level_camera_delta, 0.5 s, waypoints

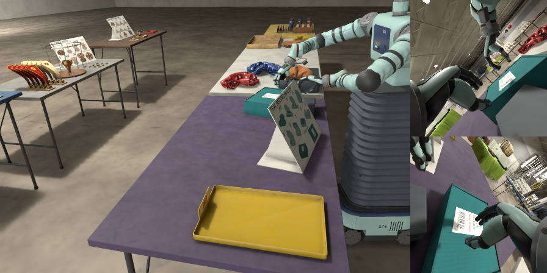R 405 556 1811, -3 100 -1, -91 -3 -41, 40, tips 13 13 104, 18 66 105, 3 66 105. L 485 546 1673, -58 76 30, 67 65 -35, 35, tips 12 -16 105, 18 -63 105, 4 -63 105. Base. Camera 698, -3 43 90, 100 6 0

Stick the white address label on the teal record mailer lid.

R565465589498522505501t500500500i500500500m500501500 L500500501500500500501t500501500m500500500 B500500500
